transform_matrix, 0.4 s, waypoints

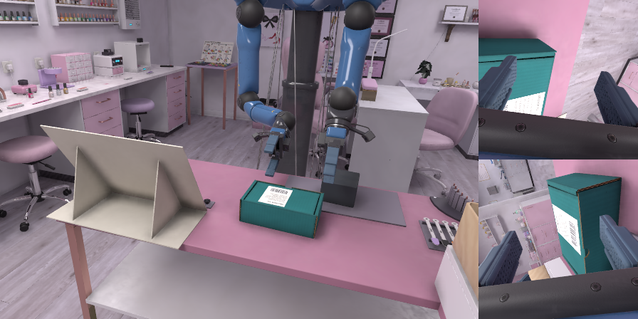R 551 -6 124, 93 -5 -36, -36 2 -93, 94. L 682 182 166, 59 -3 -81, 81 -4 59, 94. Base. Camera 1536 163 546, -89 -24 -39, -28 96 4
right matrix: -0.055 -0.363 0.930 0.551 -0.998 0.019 -0.052 -0.006 0.001 -0.932 -0.363 0.124; gripper: 0.094
left matrix: 0.046 0.809 0.586 0.682 0.999 -0.036 -0.030 0.182 -0.003 0.587 -0.809 0.166; gripper: 0.094
base: 0.000 0.000 0.000

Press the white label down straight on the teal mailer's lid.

right matrix: -0.063 -0.418 0.906 0.546 -0.998 0.023 -0.058 0.049 0.003 -0.908 -0.418 0.094; gripper: 0.038
left matrix: 0.046 0.852 0.522 0.686 0.999 -0.041 -0.022 0.156 0.002 0.522 -0.853 0.158; gripper: 0.054
